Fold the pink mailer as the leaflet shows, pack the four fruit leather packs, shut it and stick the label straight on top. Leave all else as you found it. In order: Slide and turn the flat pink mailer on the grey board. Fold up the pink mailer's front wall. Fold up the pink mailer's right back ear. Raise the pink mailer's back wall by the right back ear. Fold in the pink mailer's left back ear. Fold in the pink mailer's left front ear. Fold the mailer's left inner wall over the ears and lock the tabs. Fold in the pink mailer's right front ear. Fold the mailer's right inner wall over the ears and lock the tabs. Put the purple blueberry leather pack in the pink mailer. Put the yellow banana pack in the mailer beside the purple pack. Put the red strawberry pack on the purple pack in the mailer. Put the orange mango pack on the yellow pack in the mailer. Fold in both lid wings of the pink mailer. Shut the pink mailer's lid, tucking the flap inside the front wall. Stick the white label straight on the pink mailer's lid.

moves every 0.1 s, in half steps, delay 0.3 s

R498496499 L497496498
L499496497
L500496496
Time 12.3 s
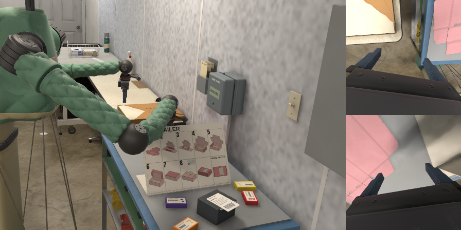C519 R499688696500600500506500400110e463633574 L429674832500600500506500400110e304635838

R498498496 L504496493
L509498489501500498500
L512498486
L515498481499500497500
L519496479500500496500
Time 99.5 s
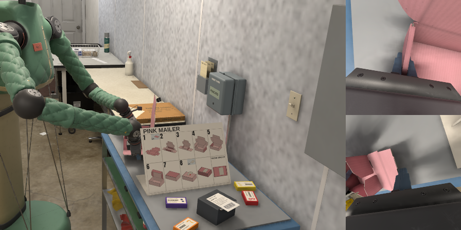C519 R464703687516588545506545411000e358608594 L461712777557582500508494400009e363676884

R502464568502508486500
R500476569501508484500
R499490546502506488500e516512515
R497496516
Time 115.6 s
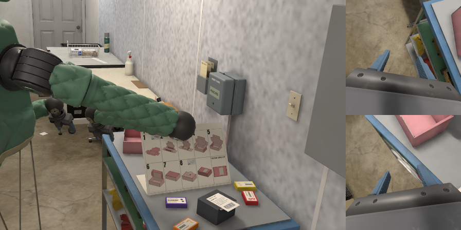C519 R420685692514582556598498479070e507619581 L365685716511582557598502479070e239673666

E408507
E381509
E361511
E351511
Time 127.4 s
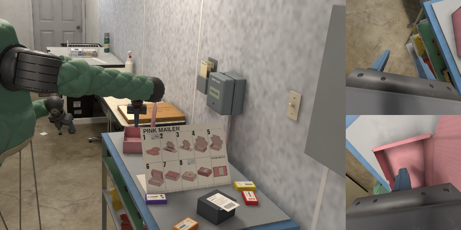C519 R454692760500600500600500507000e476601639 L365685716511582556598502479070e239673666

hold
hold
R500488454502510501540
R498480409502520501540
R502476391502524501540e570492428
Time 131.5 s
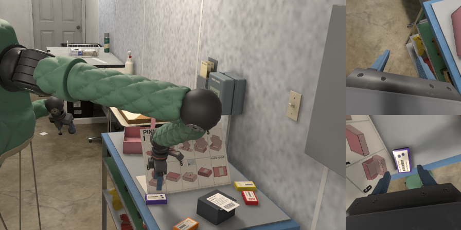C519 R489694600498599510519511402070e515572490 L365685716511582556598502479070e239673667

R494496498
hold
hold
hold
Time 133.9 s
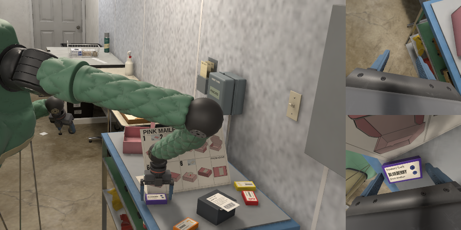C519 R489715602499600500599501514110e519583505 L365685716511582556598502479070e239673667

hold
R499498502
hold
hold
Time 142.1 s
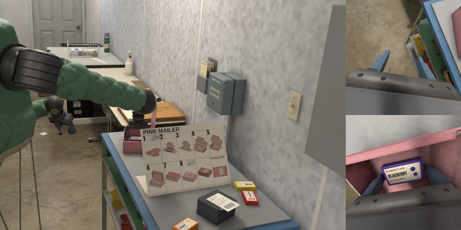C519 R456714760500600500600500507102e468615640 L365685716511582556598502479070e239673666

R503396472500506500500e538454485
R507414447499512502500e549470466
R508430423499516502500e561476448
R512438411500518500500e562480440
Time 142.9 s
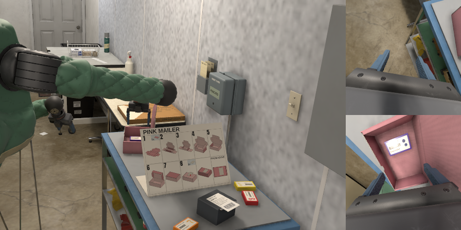C519 R458682745501600501600499495102e491599624 L365685716511582556598502479070e239673666

R508438410497518501500e542478436
R508440410498518499500e539472437
R509440408498520499500
R508440412497518501500
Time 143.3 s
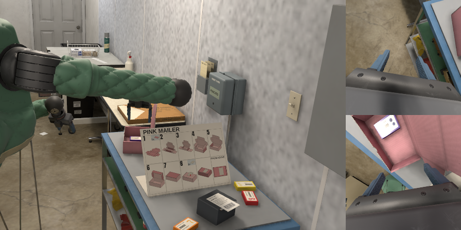C519 R461668723500600501598500480102e507592603 L365685716511582556598502479070e239673666

R508438410497518501500
R512442411499520502500
R518446411499520502500e526476428
R534456410498520499500e523478423
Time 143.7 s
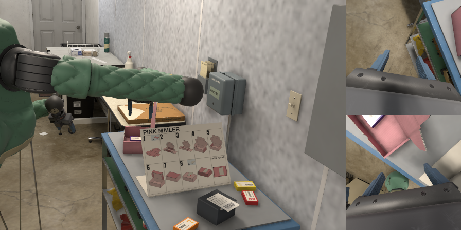C519 R463656706500600501595500468102e514587590 L365685716511582556598502479070e239673666

R547468414498520499500e520484418
R562484419497520501500e517490415
R573492425499518502500e513492414
R578496429500518500500e510488419
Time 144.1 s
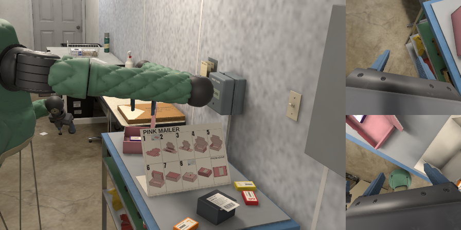C519 R468645687501600501589500454102e520581572 L365685716511582557598502479070e239673666

R575498430498518499500
R576496428498518499500
R576496428500518500500
R576496428500520500500
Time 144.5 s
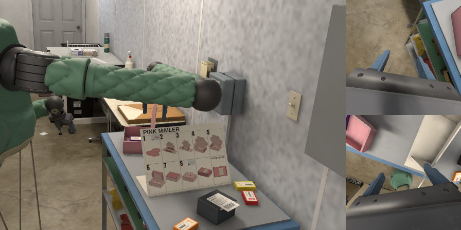C519 R486643668500600501580500440102e524578545 L365685716511582556598502479070e239673667

R578498429500520500500
R579500431500518500500e493484437
R582504436498518499500
R584516450499520497500
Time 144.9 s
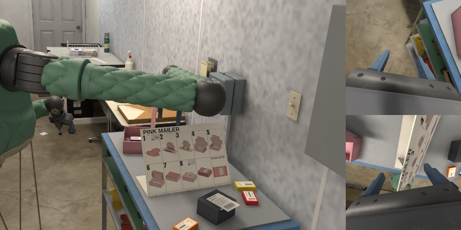C519 R503643653500600500571501429102e524575526 L365685716511582557598502479070e239673667

R585532465501520498500
R587544480500520500500
R586552494500520500500
R586558501501518498500
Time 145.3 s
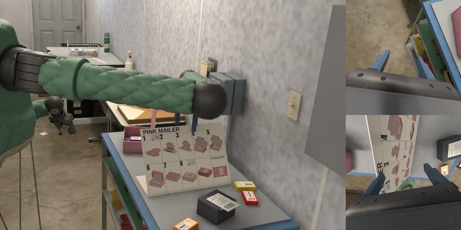C519 R522646640500600500560500420102e522573514 L365685716511582557598502479070e239673666

R584556500501518498500
R584556500501518498500
R582556501501518498500e506518546
R582556501501518498500
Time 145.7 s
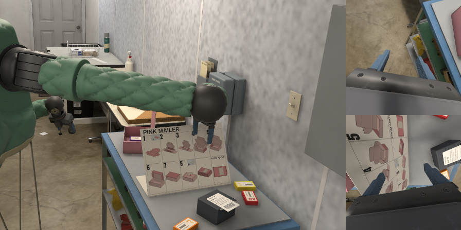C519 R542659639500600500548500412102e522577517 L365685716511582556598502479070e239673666

R583556502501520498500
R584558500501520498500
R583556502501518498500
R583556502501518498500
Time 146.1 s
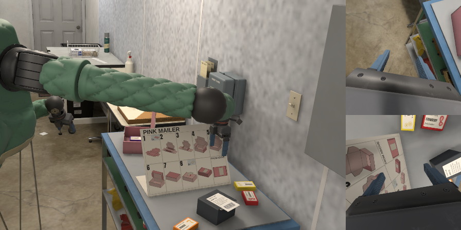C519 R561672639500600500534500406102e523580524 L365685716511582557598502479070e239673666

R583556502501518498500
R583556502501518498500e496542583
R575550503501516498500e493538586
R544528502501510498500
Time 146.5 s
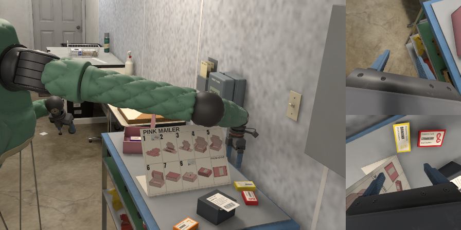C519 R580686639499600500520500402102e523588536 L365685716511582557598502479070e239673666

R513506500
hold
hold
hold
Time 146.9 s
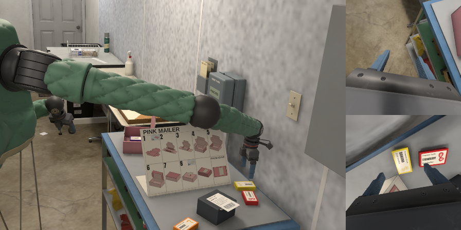C519 R593695639499600500511500401102e522592544 L366685716511582556598502479070e238673666

R497498501
R497512501500500500472
R496534499
R497550497
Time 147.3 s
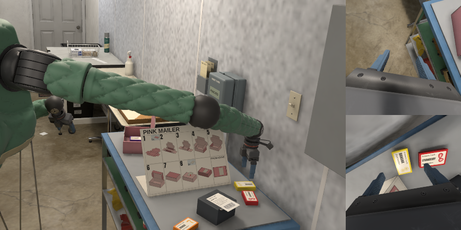C519 R593695640500600500511500401102e522592545 L365685716511582557598502479070e238673666

R497552497
R497548497
R496536499501498498500
R497528497
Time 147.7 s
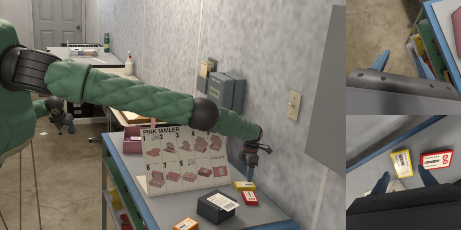C519 R593702640500600500511500401074e521595547 L365685716511582556598502479070e239673666

R498526499
R498520499
R496506499
hold
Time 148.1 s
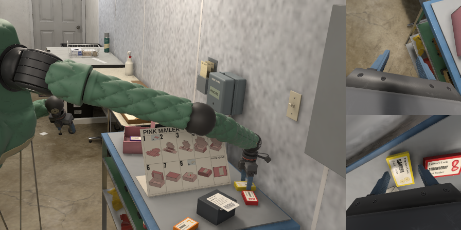C519 R593713639500600500512500401074e520602551 L365685716511582557598502479070e238673666

hold
hold
hold
hold
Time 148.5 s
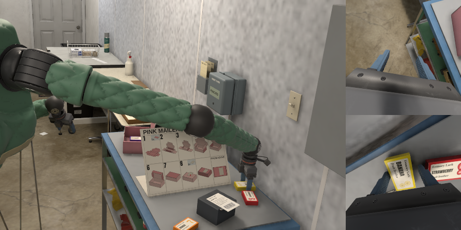C519 R593715639500600500512500401074e519602552 L365685716511582557598502479070e238673666

R496492501
hold
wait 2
R496494499500500500460
R496494499500500500460
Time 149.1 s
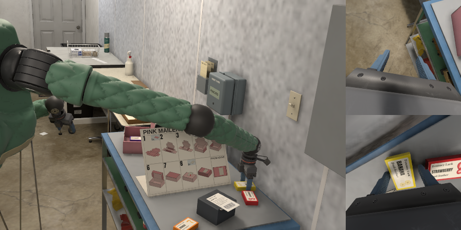C519 R593715640500600500512500401074e519602552 L365685716511582557598502479070e238673666

R496496499500500500460
R496496499500500500460
R496496499500500500490
R496496499500500500490
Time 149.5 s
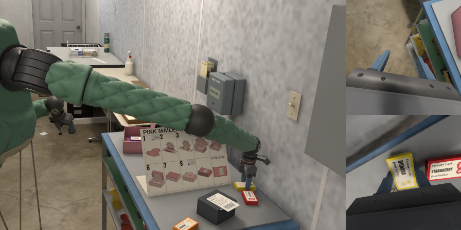C519 R593715639500600500512500401053e519602551 L365685716511582557598502479070e239673666

R496478499500500500490e501498521
R498436499e507474504
R494400500
R481390500500498500500
R465394503500494500500
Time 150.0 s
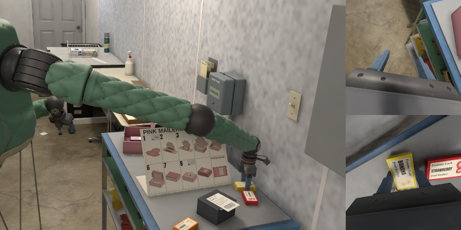C519 R593712639500600500512500401053e521598549 L365685716511582556598502479070e239673666

R448402504500488500500
R435410506499482502500
R429414506499480502500e504468474
R427414505499480502500e502468473
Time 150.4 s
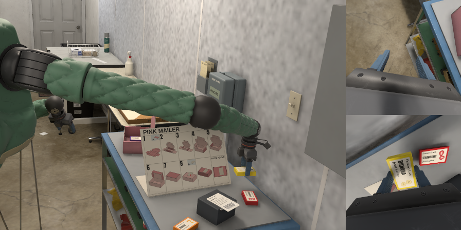C519 R588689640501600501515501401053e523588538 L365685716511582557598502479070e238672666

R427414505499480502500e500474475
R425414505499480502500e501478484
R427416504499480502500
R427412505500480500500
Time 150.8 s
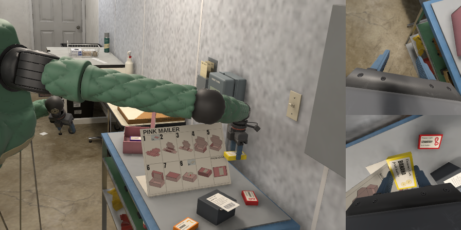C519 R573671641501600501529500404053e523580528 L365685716511582556598502479070e238673666

R429414506500480500500
R427418505499480502500
R427416505499482502500
R424416507499480502500
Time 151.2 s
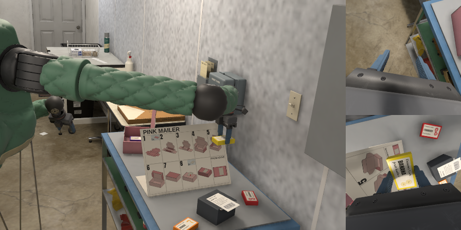C519 R558653642501600501543500410053e523575521 L365685716511582557598502479070e239673666

R423422511499480502500
R417428521500478500500e505488525
R411448534500478500500e507494544
R409466548499480502500e509498558
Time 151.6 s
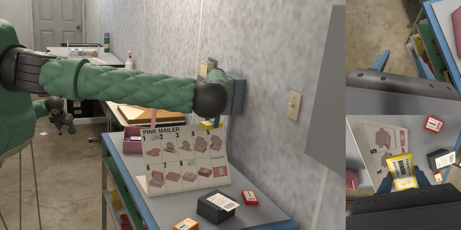C519 R542636644500600501556500417053e523572518 L365685716511582557598502479070e239673666

R408484556499480502500
R409492561500480500500
R407496560500480500500
R412496557500482500500
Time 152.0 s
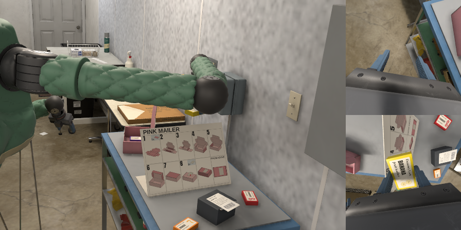C519 R526627650500600501567500426053e524570523 L365685716511582557598502479070e239673666

R409496559500480500500e501506589
R409496559500480500500
R408496563500480500500
R412504562500480500500
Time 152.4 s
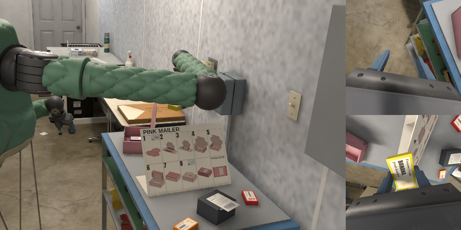C519 R504627665500600500578500438053e525572542 L365685716511582557598502479070e239673666

R420518564502480501500e487512597
R430536567502480501500
R444552568500480500500
R457566566500480500500
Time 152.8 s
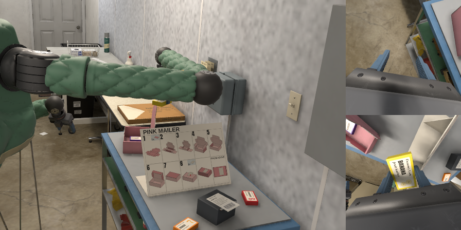C519 R488627678500600500586500449053e524574556 L365685716511582557598502479070e239673666

R467572563502480501500
R469574563502480501500
R469576563503480499500e467540582
R467576563503482499500e466534577
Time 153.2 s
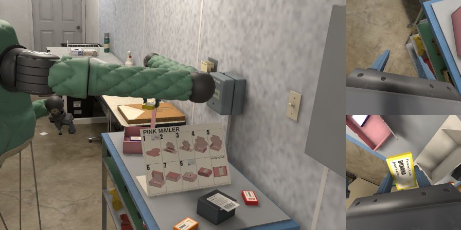C519 R475641695500600499594500465053e519581578 L365685716511582556598502479070e239673667

R469574562501482498500
R469576562500480500500
R469578563502480501500
R471574564503482499500
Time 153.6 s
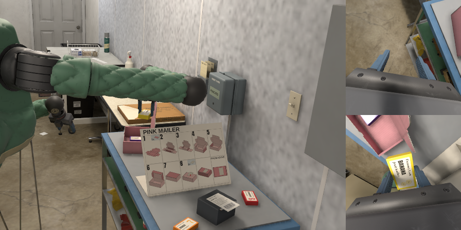C519 R469656707500600500597500477053e514586590 L365685716511582557598502479070e239673666

R469576563503482499500e447538579
R471574564503482499500
R471576564503480499500
R475562551501484498500
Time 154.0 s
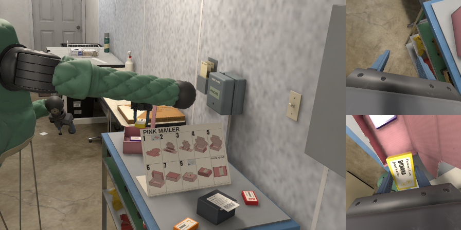C519 R461676723499600500600501494053e503597608 L365685716511582557598502479070e239673666

R484532529
R498504506502498501500
R501496496502498501500
hold
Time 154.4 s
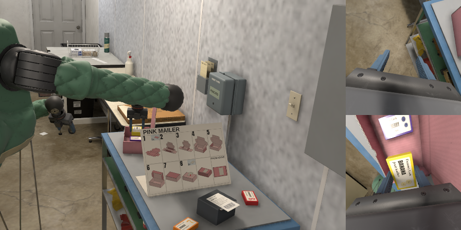C519 R456691736500600499600500506053e494603619 L365685716511582556598502479070e239673666

R499510497
R501542496
R499570496e474536517
R499578497
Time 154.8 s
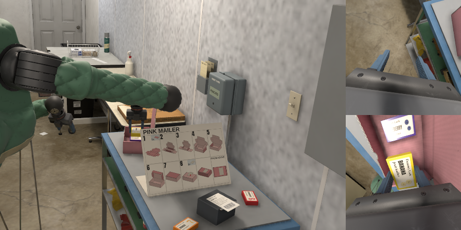C519 R456692736500600500600500507053e494604619 L365685716511582557598502479070e239673666

R499570497
R499550496
R501530498
R501510498
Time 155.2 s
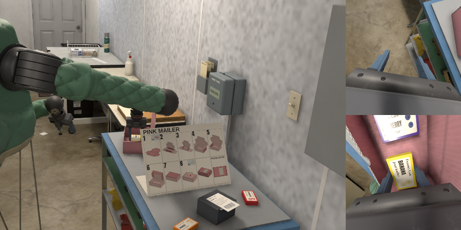C519 R456705736500600500600500507053e491610620 L365685716511582556598502479070e239673666

hold
hold
R499498497
hold
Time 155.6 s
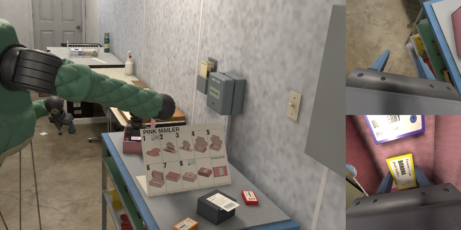C519 R456713736500600500600500507053e488614620 L365685716511582556598502479070e239673666

hold
R501498496
hold
hold
hold
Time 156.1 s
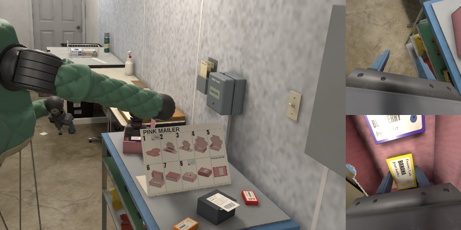C519 R456714736500600500600500507053e488614620 L365685716511582556598502479070e239673666

R499498497500500500515
hold
hold
hold
R501480498
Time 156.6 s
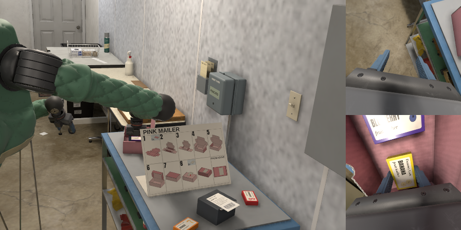C519 R456714735500600500600500507065e488614620 L365685716511582556598502479070e239673666

R501438498e506476508
R501404496e516458503
R502392488e523454495
R507402471e529458482
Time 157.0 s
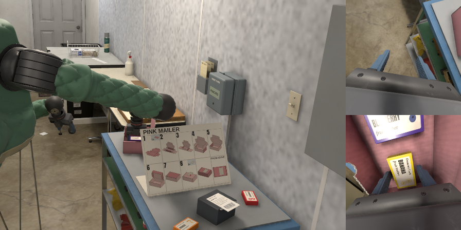C519 R456711735500600500600500507068e489614620 L365685716511582556598502479070e239673666

R517414447
R526424428
R528432421
R527432423
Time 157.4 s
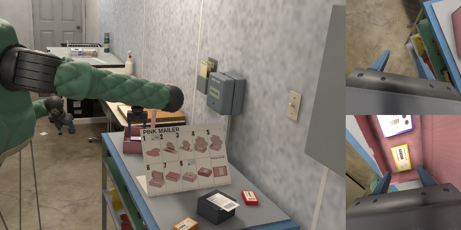C519 R458688729500600501600500507068e499601612 L365685716511582556598502479070e239673666

R526434422
R526434422e535468438
R526434422e533464437
R526432422498502499500
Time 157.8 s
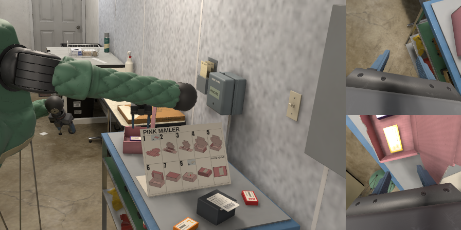C519 R464673712500600501600500507068e510594596 L365685716511582556598502479070e239673666

R526434420
R525434424
R528432421
R532436420
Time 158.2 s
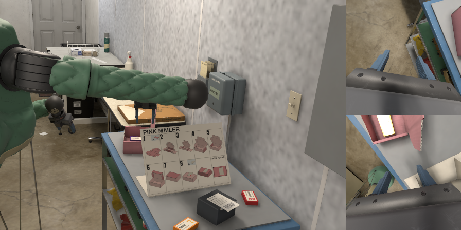C519 R470659695500600501600500506068e518586579 L365685716511582557598502479070e239673666

R539446420e516474425
R549456421e514476418
R563472424e510484419
R570488426e507486422
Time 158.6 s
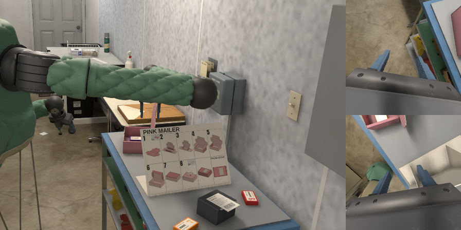C519 R478646678500600501600500506068e523579560 L365685716511582556598502479070e239673666

R574494429
R576494430500502500500
R576496430
R574498429
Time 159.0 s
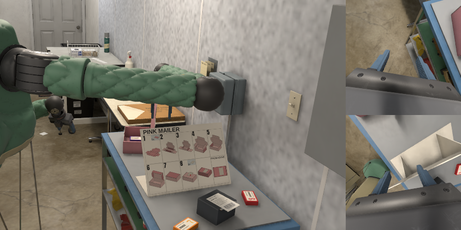C519 R493643662500600500600500506068e524575540 L365685716511582556598502479070e239674667

R574496429
R574496429e491488438
R576498430e490484440
R577500431
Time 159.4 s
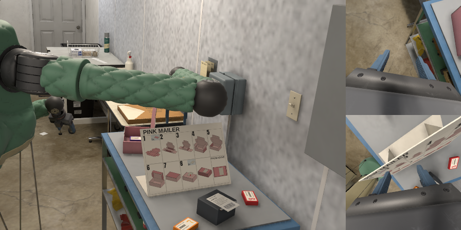C519 R511643647500600501600500505068e523574521 L365685716511582557598502479070e239673667

R577508437
R582518443
R580534455
R578548467
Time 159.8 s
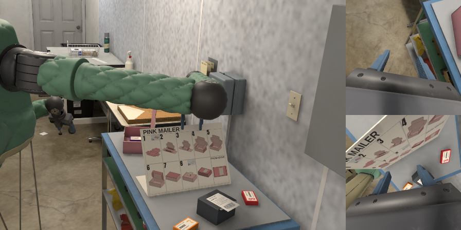C519 R528644632500600501600500505068e520571507 L365685716511582557598502479070e239673666

R575556476
R576560481
R573562482
R574564480501502498500
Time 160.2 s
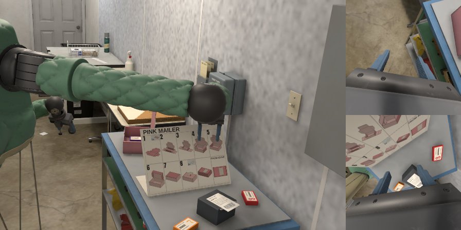C519 R546655624499600500600501505068e519571503 L365685716511582557598502479070e239673666

R574562480
R574562480e510514541
R575562482e510518547
R577560483
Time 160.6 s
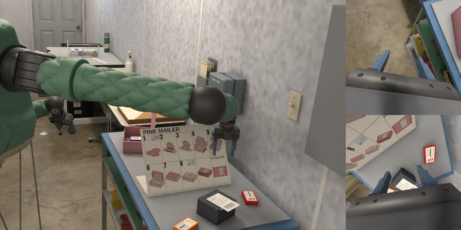C519 R563669620499600500600501505068e520575507 L365685716511582557598502479070e239673666

R573562482
R574562480
R573562482
R563552483
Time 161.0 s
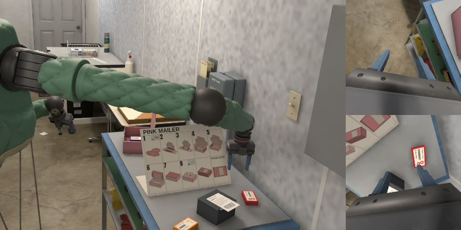C519 R581684616499600500600501505068e521579515 L365685716511582557598502479070e239673666

R532524492
hold
hold
hold
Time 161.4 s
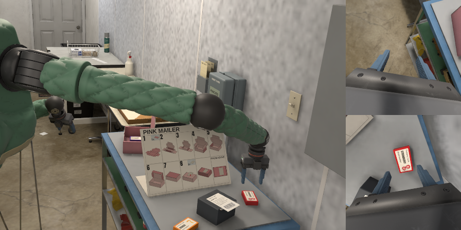C519 R594696613499600500600501505068e522584523 L365685716511582556598502479070e238673666

hold
hold
R497496503
hold
